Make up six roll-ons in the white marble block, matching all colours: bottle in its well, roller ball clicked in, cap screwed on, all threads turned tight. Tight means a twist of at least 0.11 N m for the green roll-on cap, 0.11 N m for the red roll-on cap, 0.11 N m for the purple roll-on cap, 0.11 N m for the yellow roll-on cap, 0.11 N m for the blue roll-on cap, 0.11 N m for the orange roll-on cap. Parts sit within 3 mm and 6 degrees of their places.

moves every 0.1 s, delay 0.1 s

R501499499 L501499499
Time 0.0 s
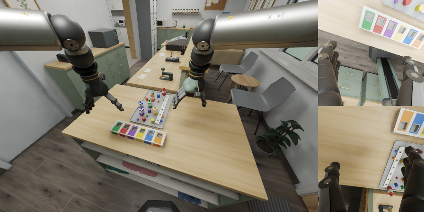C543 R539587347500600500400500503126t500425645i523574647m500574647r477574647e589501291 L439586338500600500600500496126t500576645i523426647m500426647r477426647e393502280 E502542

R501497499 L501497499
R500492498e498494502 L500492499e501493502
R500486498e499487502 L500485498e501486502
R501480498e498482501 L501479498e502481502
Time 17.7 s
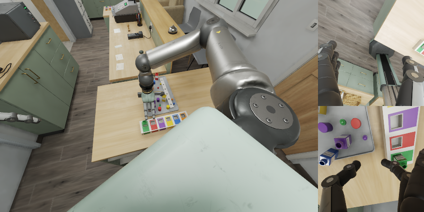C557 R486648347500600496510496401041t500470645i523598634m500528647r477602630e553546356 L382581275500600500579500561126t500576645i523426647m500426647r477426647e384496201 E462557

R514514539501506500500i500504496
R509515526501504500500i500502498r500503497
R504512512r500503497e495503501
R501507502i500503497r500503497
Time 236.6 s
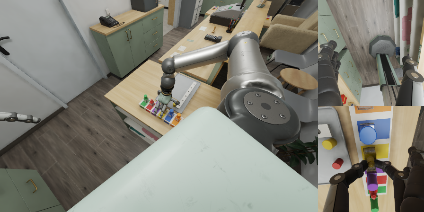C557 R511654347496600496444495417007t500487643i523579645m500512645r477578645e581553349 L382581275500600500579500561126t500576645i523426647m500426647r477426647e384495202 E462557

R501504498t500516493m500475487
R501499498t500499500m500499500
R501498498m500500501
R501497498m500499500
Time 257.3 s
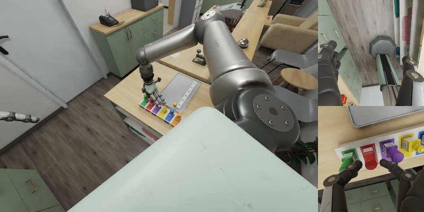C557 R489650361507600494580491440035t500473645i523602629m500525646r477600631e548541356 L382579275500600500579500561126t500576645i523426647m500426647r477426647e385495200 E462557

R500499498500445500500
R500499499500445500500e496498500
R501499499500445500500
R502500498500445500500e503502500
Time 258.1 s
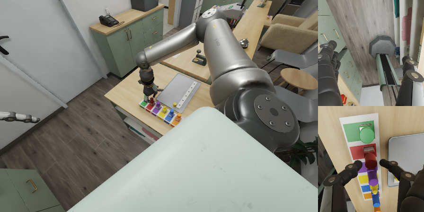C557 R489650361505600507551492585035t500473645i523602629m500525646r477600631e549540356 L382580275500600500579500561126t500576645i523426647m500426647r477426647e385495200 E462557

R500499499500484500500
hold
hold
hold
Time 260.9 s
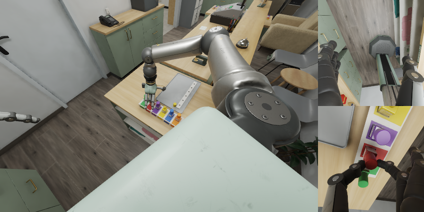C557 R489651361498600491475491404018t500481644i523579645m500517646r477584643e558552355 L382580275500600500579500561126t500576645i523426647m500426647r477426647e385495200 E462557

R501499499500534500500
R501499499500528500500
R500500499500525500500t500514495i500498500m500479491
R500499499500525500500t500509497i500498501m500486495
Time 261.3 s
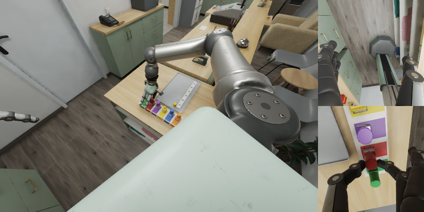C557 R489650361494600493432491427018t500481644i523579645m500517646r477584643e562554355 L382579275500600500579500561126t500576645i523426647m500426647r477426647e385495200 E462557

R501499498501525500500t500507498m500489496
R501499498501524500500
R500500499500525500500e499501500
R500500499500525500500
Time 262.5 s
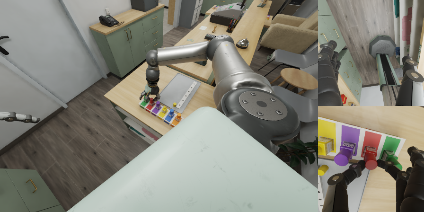C557 R489651361492600503406491533019t500481645i523578645m500518646r477584643e565558354 L382580275500600500579500561126t500576645i523426647m500426647r477426647e385495200 E462557

R500499499501525500500t500517493m500475489
R500499499500524500500
R500499499500494500500
hold
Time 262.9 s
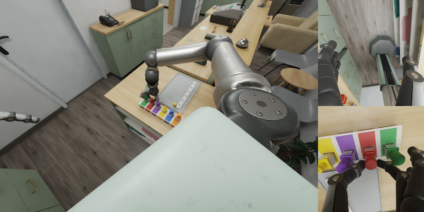C557 R489651361493600505420491559018t500481644i523578645m500517646r477584643e564559354 L382580275500600500579500561126t500576645i523426647m500426647r477426647e385495201 E462557

hold
hold
hold
R501499499500506500500
R501499499500512500500
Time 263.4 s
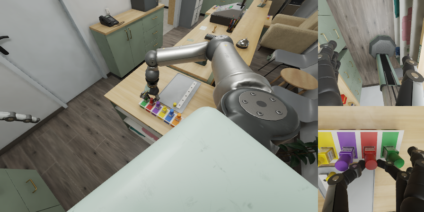C557 R489651361493600505414491550018t500481644i523578645m500517646r477584643e564559354 L382580275500600500579500561126t500576645i523426647m500426647r477426647e385495201 E462557

R500499499500512500500e494494502
R500499499501510500500
R500499499501506500500e497496501
hold
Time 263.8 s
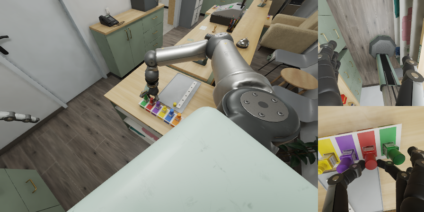C557 R489651361494600506423491563018t500481644i523578645m500517646r477584643e564557354 L382579275500600500579500561126t500576645i523426647m500426647r477426647e385495201 E462557

hold
hold
Rt500512495m500481492r500504498
R500498499t500504499m500493498r500501499
Rt500499500m500501500r500499500
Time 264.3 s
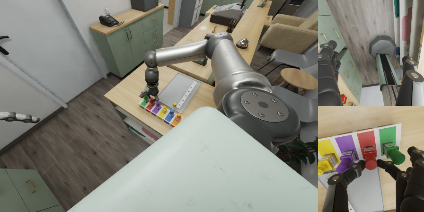C557 R489651361494600506423491563018t500481644i523578645m500517646r477584643e563557354 L382580275500600500579500561126t500576645i523426647m500426647r477426647e385495201 E462557

Rr500499501
Rm500501500
R501498499t500499500
R501492499t500497500i500505498m500503500r500502499
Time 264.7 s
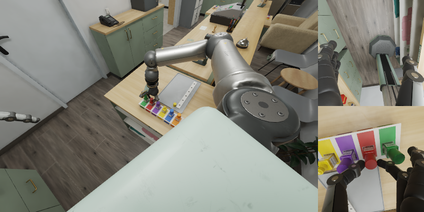C557 R489651361494600506423491564023t500479645i523578645m500519646r477585643e563556354 L382580275500600500579500561126t500576645i523426647m500426647r477426647e385495200 E462557

R502486499500497500500t500493500i500511494m500507500r500508495
R507481499500487500500t500493500i500516491m500507500r500509494e509488499
R514480499499475500500t500495500i500516490m500505500r500512491e514480498
R521483500499462500500i500514490m500502500e520482496
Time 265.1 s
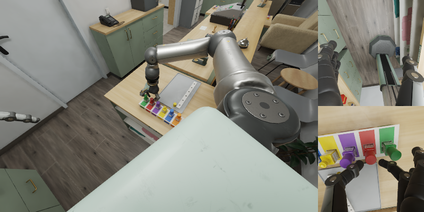C557 R490646361493600506418491557032t500475645i523587640m500524647r477590639e566553354 L382580275500600500579500561126t500576645i523426647m500426647r477426647e385495200 E462557

R526488500499452500500i500510493r500505496e525489494
R528493500500448500500i500506495r500504497e523493492
R528496500500447500500r500504497
R528497500500447500500
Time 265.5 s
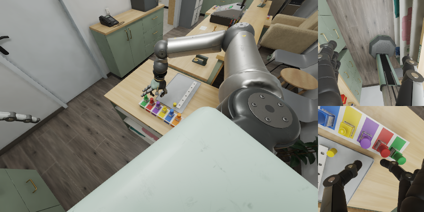C557 R500641362491600500401491494037t500472645i523601631m500526647r477596635e576548351 L382580275500600500579500561126t500576645i523426647m500426647r477426647e385495201 E462557

R527498500500448499500i500501499r500504496
R527499500500447500500r500504496
R526500500500448500500
R527501500500447500500e509498495
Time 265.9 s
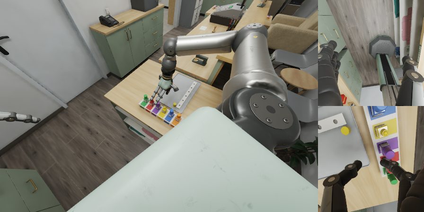C557 R512640362494600494436492424037t500472645i523602629m500526647r477598633e585547347 L382580275500600500579500561126t500576645i523426647m500426647r477426647e385495201 E462557

R527503500500446500500e509498496
R527507500501447500500e507499495
R526512499501449500500
R524526499501453500500
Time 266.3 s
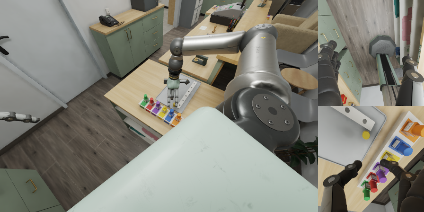C557 R524642363500600492510492401037t500472645i523602629m500526647r477598633e590546344 L382580275500600500579500561126t500576645i523426647m500426647r477426647e385495201 E462557

R521538499500461500500
R512538499500477500500
R504532499501490500500
R501520499
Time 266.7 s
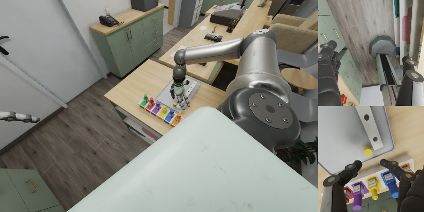C557 R533656363504600493562492422037t500472645i523602629m500526647r477598633e591550344 L382580275500600500579500561126t500576645i523426647m500426647r477426647e384495201 E462557

R500510498
Rr500506494
R500499499
Rr500504496
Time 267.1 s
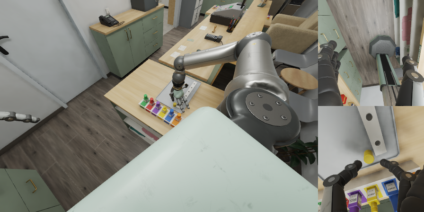C557 R533662363505600494563493423037t500472645i523602629m500526647r477598633e590552345 L382580275500600500579500561126t500576645i523426647m500426647r477426647e385495201 E462557

R500499499r500504496
hold
Rr500504496
hold
R500499498
hold
Rr500504496
hold
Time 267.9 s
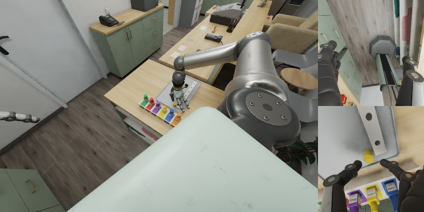C557 R533662363505600494563493423037t500472645i523602629m500526647r477598633e590552345 L382580275500600500579500561126t500576645i523426647m500426647r477426647e385495201 E462557

hold
R499506500
R498512501r500506494
R499513501
R500511500
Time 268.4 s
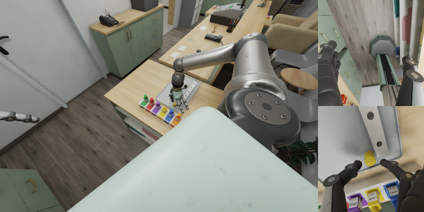C557 R532666363505600494563493423037t500472645i523602629m500526647r477598633e588553345 L382580275500600500579500561126t500576645i523426647m500426647r477426647e385495201 E462557

Rr500504496
hold
R500499499
hold
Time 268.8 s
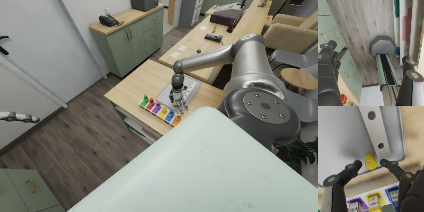C557 R533668363505600494563493423037t500472645i523602629m500526647r477599633e587554346 L382580275500600500579500561126t500576645i523426647m500426647r477426647e385495201 E462557

Rt500502500m500498500
R500500498t500505500m500495500r500504496
R500501498
Rt500505500m500495500
Rt500505500m500495500
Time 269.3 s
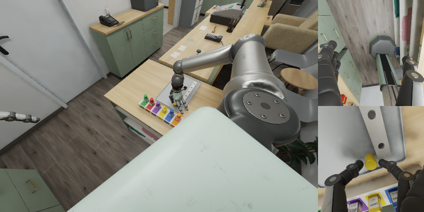C557 R532669363504600494563493423029t500476645i523602629m500522647r477598633e587555346 L382580275500600500579500561126t500576645i523426647m500426647r477426647e385495201 E462557

R500499499t500505500m500495500
Rt500505500m500495500
Rt500502500m500499500
R500498499t500506498i500498502m500490497r500503497
R500494499t500512495i500495505m500481492r500501500
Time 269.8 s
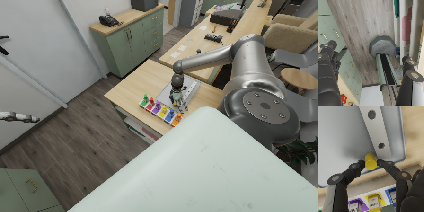C557 R532669363504600494563493423022t500480645i523602629m500519647r477598633e587555346 L382580275500600500579500561126t500576645i523426647m500426647r477426647e385495201 E462557

R500489498500498500500t500517493i500494505m500474488r500497502
R497480496500492500500i500494505r500495504
R494472494500483500500t500517493i500494505m500475488r500494505
R489470490500469500500i500494505r500493505
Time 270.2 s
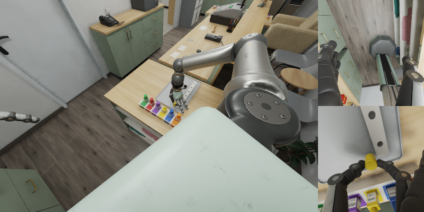C557 R532664363505600495567493426018t500481645i523597634m500517646r477596635e588553345 L382580275500600500579500561126t500576645i523426647m500426647r477426647e385495200 E462557

R485473486500457500500i500493505m500475489
R483476485500451500500e489490507
R484479485499452500500r500496502e487488506
R484480485499451500500i500497502r500496502
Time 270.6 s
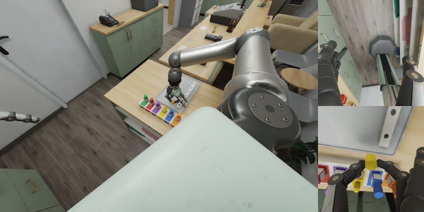C557 R526653358507600499597493476018t500481644i523590639m500517646r477589640e586549346 L382580275500600500579500561126t500576645i523426647m500426647r477426647e385495201 E462557

R485482485500451500500i500496502r500496502
R485483485500452500500r500495503
R484484485500451500500
R485486486500452500500i500497502r500496502e489492504
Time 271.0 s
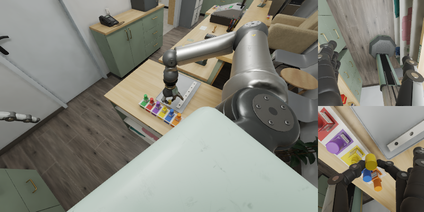C557 R519645352507600504587492549018t500481644i523585642m500517646r477584642e582546348 L382580275500600500579500561126t500576645i523426647m500426647r477426647e385495201 E462557

R485488486499454501500i500496502r500498501e490492503
R488494488499462500500e492494504
R492501492500473500500i500499500r500499500
R496506495500486500500i500498500
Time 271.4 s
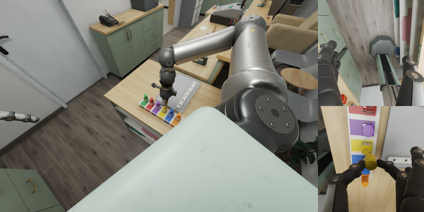C557 R513640347503600507537493593018t500481644i523582644m500517646r477581644e579543350 L382580275500600500579500561126t500576645i523426647m500426647r477426647e385495201 E462557

R499506497499496501500
R501503499i500496501r500498501
R502501499500500500500
hold
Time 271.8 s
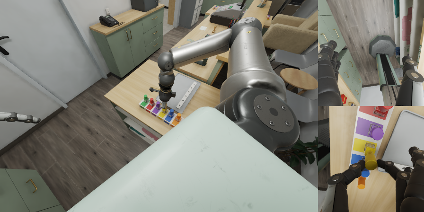C557 R512643345502600506524493597018t500481644i523579644m500517646r477579644e578544350 L382581275500600500579500561126t500576645i523426647m500426647r477426647e385495201 E462557

R500499499
hold
hold
hold
R501499500
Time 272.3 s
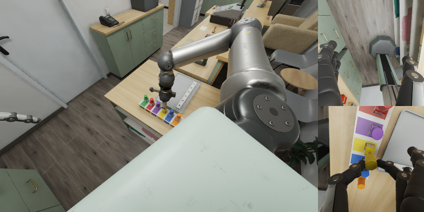C557 R512643346502600506524493597018t500481644i523577645m500517646r477578645e578544350 L382580275500600500579500561126t500576645i523426647m500426647r477426647e385495201 E462557

hold
hold
hold
R500503499
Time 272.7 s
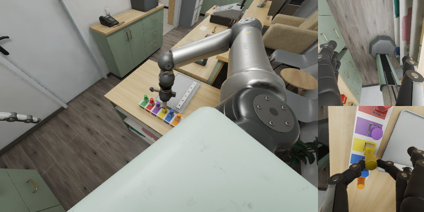C557 R512643346502600506524493597018t500481644i523577645m500517646r477578645e578544350 L382580275500600500579500561126t500576645i523426647m500426647r477426647e384495201 E462557

R500508499501499500500
R501511499501493500500
R501511499500488500500
R501510499500488500500
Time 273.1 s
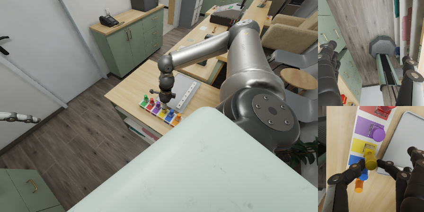C557 R512647346502600507517493598018t500481644i523577645m500517646r477578645e577546350 L382580275500600500579500561126t500576645i523426647m500426647r477426647e385495201 E462557

R500508499500492500500
R500505498500505500500
R500502498500521500500
R500500499500537500500
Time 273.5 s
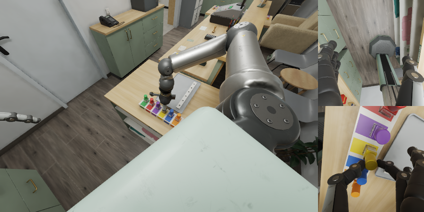C557 R512650346502600507517493598018t500481644i523577645m500517646r477578645e577547351 L382580275500600500579500561126t500576645i523426647m500426647r477426647e384495201 E462557

R500500500500549500500e490500503 Le501500503
R500501500501554500500
R500500500501554500500
R501500500500555500500
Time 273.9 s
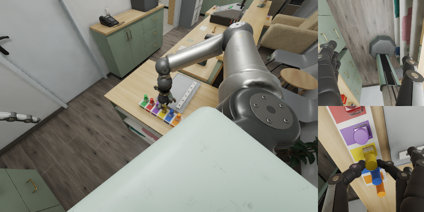C557 R512650346506600504579493561018t500481644i523577645m500517646r477578645e574548352 L382580275500600500579500561126t500576645i523426647m500426647r477426647e385495201 E462557

R500501500500555500500e496502501 Le501500502
R501501500500555499500
R501500500500554499500
R501500500500556500500
